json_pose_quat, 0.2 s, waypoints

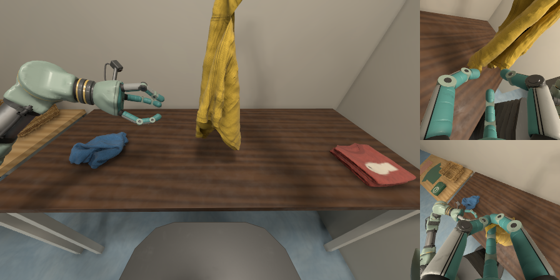R 558 -44 1390, 47 60 -64, 20 -78 -59, 0, tips 0 -4 147, 6 3 148, -7 8 148. L 499 161 1095, 27 -89 -37, -18 -43 89, 43, tips 0 30 147, 26 -15 147, -26 -15 147. Base. Head 0 40. Camera 110 2 1292, 76 0 -65, 0 -100 0
{"right": {"position": [0.558, -0.044, 1.390], "rotation": [0.330, -0.906, -0.013, -0.265], "gripper": 0.000, "thumb": [0.000, -0.004, 0.147], "index": [0.006, 0.003, 0.148], "middle": [-0.007, 0.008, 0.148]}, "left": {"position": [0.499, 0.161, 1.095], "rotation": [0.534, 0.829, -0.001, 0.166], "gripper": 0.043, "thumb": [0.000, 0.030, 0.147], "index": [0.026, -0.015, 0.147], "middle": [-0.026, -0.015, 0.147]}, "base": [0.000, 0.000, 0.000], "head": [0.000, 0.699]}

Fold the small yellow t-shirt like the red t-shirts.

{"right": {"gripper": 0.053, "thumb": [0.000, 0.028, 0.121], "index": [-0.034, -0.019, 0.106], "middle": [0.032, -0.018, 0.107]}, "left": {"position": [0.485, 0.151, 1.096], "rotation": [0.525, 0.833, 0.087, 0.149], "gripper": 0.044}}
